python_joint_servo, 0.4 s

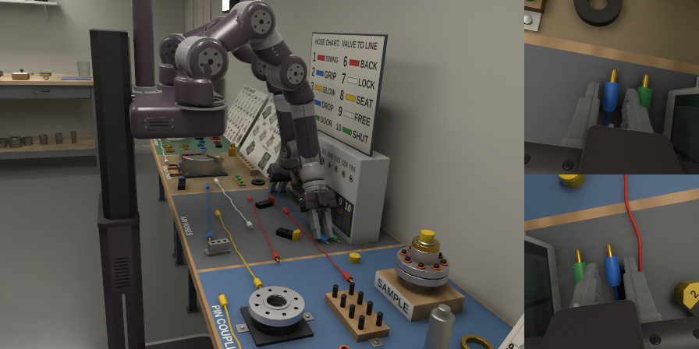R joints -11 55 71 40 -61 40 157, 394 -255 18, 0 -57 -82, -100 0 1, 27. L joints -29 67 43 56 -47 43 163, 393 132 18, 0 57 -82, 100 0 0, 27. Torso joints 910. Base. Camera -133 -1231 550, 31 90 -31, 95 -31 4
right.servo_j([-0.184, 0.952, 1.238, 0.702, -1.073, 0.697, 2.743])
right.gripper.move(0.027)
left.servo_j([-0.506, 1.176, 0.748, 0.984, -0.828, 0.748, 2.840])
left.gripper.move(0.027)
torso.move(0.910)
base.move(0.000, 0.000, 0.000)

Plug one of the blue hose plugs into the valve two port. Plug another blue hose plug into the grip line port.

right.servo_j([-0.185, 0.952, 1.245, 0.696, -1.082, 0.696, 2.755])
right.gripper.move(0.000)
left.servo_j([-0.507, 1.180, 0.746, 0.982, -0.826, 0.749, 2.838])
left.gripper.move(0.000)
